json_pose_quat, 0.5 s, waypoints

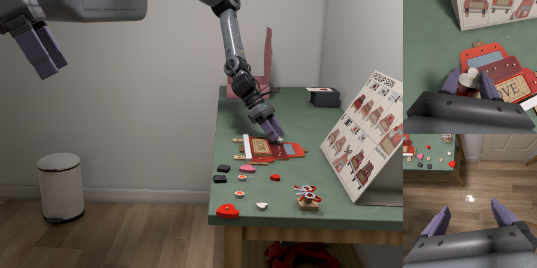R 353 -401 361, 32 30 -90, 70 -71 1, 94. L 391 428 34, 64 5 -77, 7 -100 0, 46. Camera 953 -817 456, -55 78 -30, 82 58 0
{"right": {"position": [0.353, -0.401, 0.361], "rotation": [0.080, -0.901, -0.372, -0.210], "gripper": 0.094}, "left": {"position": [0.391, 0.428, 0.034], "rotation": [0.013, -0.939, -0.034, -0.342], "gripper": 0.046}}

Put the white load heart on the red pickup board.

{"right": {"rotation": [0.080, -0.900, -0.373, -0.210]}, "left": {"position": [0.391, 0.428, 0.030], "rotation": [0.008, -0.938, -0.030, -0.344], "gripper": 0.036}}
